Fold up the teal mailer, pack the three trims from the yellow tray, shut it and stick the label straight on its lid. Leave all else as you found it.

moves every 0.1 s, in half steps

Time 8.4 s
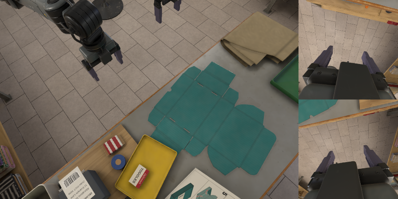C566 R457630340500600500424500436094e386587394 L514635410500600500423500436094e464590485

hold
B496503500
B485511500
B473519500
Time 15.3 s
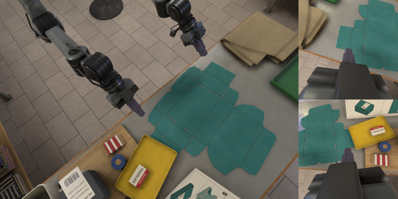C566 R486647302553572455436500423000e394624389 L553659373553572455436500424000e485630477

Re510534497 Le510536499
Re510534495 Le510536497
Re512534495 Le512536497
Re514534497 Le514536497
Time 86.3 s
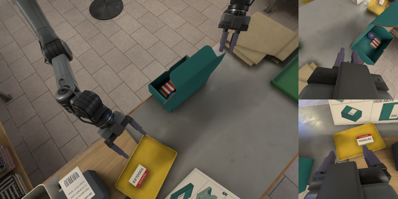C566 R479657275561565455440501420088e397641370 L568643363481571432403497524024e530601461

R469508398496490494500
R469506404496492494500
R480504443
R493502482498500500500
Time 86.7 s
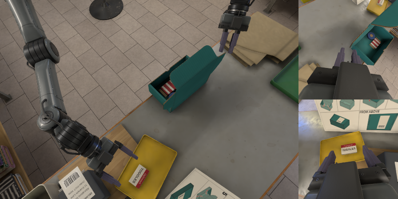C566 R473658256566562457445501417088e395625357 L568643363481571432403497524024e530601461

hold
hold
hold
hold
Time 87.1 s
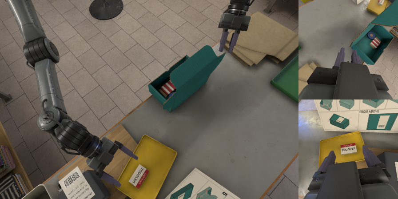C566 R473658256566562456444500417088e395625357 L568643363481571432403497524024e530601461

R498500502 L498500502 B501500500
R495502508 L495500508 B504500500
R491502513 L491500513 B508500500
R489500513e497530516 L489498513 B510500500
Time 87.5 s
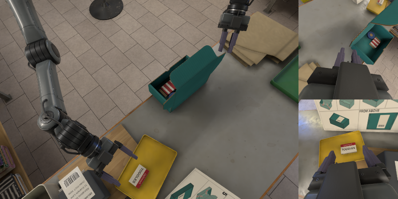C566 R473659257565562456444500417088e395628357 L568643364481571432403497524024e531605462

R489496513 L487500515 B511500500
R487500517 L485500517 B511500500
R487502515 L487502515 B510500500
R493500509 L493502509 B507500500
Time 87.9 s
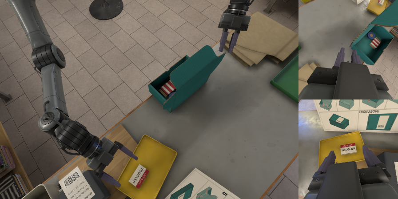C566 R473658256565562456444500417088e397634357 L568643363482571432403497523024e534612462

hold
R498500502
hold
hold
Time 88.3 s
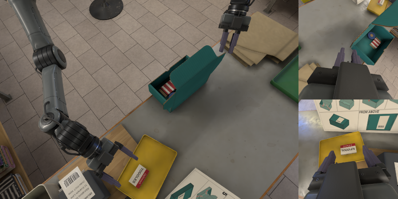C566 R473658256565562456444500417088e397634357 L568643363481571432403497524024e535612462

hold
L500498498
hold
hold
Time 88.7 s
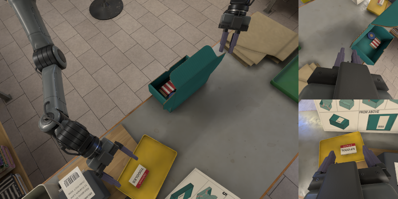C566 R473658256565562456444500417088e397634357 L568643363481571432403497524024e535612462

R514522493502500502500
R529542484502500504500
R537548479502502506500
R533546480504502506500
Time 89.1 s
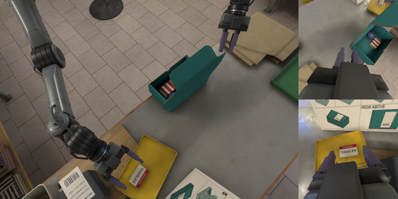C566 R478666253564564457444500417088e400628354 L568643363481571432403497524024e535612462

R521542488502500504500
R510534493
R504522498
hold
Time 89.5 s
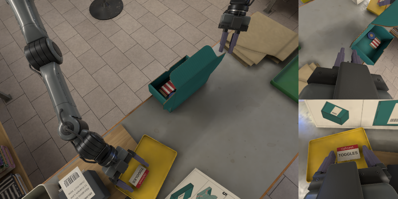C566 R482673252563565458444500417088e403617350 L568643363481571432403497524024e535612462

hold
R500500500500500500497
hold
hold
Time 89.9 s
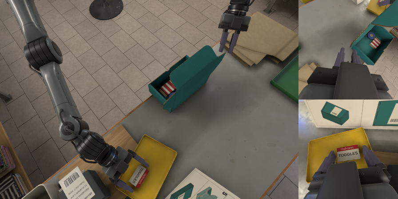C566 R482673251563565458444500417088e403617350 L568643363481571432403497524024e535612462

hold
R500500500500500500497
hold
R500500500500500500497
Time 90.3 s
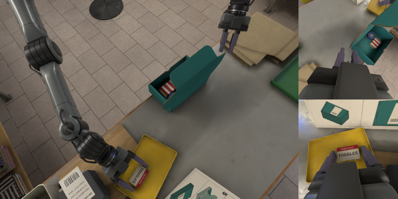C566 R482673251563565458444500417082e403617350 L568643363481571432403497524024e535612462

hold
R500498500500500500497
hold
R500500500500500500497
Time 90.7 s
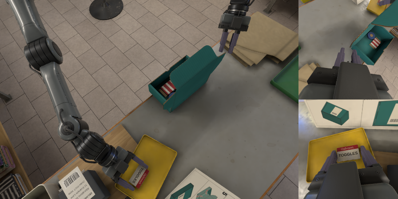C566 R482673252563565458444500417076e403617350 L568643363481571432403497524024e535612462

hold
R500500500500500500497
hold
R500500500500500500497
hold
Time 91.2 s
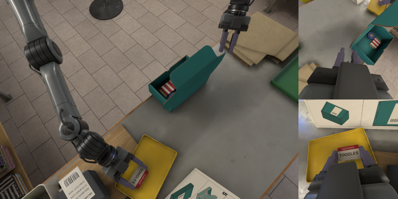C566 R482673251563565458444500417069e403617350 L568643363481571432403497524024e535612462

hold
R500498500
R498490502
R499462510
R498438522
